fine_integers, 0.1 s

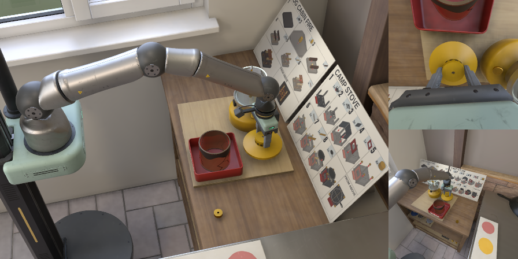R 726 -104 886, 0 0 -100, -10 100 0, 53. Base. Camera 329 -1199 2209, 10 66 -74, 98 -20 -5
72582,-10416,88610,-1569,31365,41,5283,0,0,0

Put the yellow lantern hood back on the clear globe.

72593,-10418,93913,-1564,31383,42,4296,-3,-12,0
